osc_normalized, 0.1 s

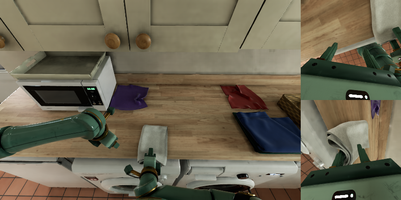R 334 -2 955, 81 -5 -59, 59 -3 81, 39. L 356 181 1069, 24 0 -97, -56 -82 -14, 80. Base. Head 0 46. Camera 99 0 1583, 70 0 -72, 0 -100 0

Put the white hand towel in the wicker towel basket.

[-0.014, -0.003, -0.011, 0.000, 0.000, 0.000, 0.54, 0.000, 0.000, 0.000, 0.000, 0.000, 0.000, -0.45, 0.000, 0.000, 0.000, 0.000, 0.000]
